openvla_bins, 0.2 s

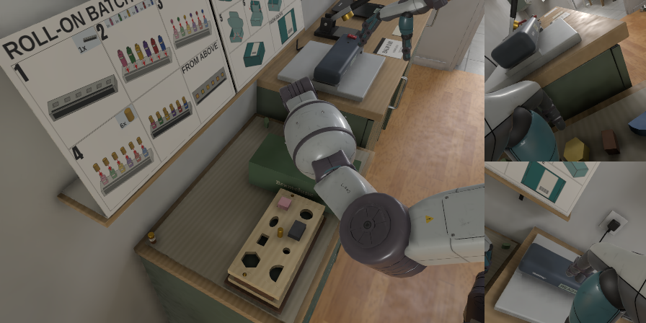R 437 -349 1047, -1 69 72, -78 -46 43, 119, tips 21 -14 152, 30 130 154, 6 130 155. L 219 -89 1105, 3 68 73, -40 68 -62, 37, tips 21 -18 153, 22 -97 155, 8 -54 93. Camera 783, -2 -71 -70

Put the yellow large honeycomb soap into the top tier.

128 128 128 128 128 128 255 128 128 128 128 128 128 128 128 128 128 130 129 128 128 128 78 128 127 128 128 129 128 128 128 128
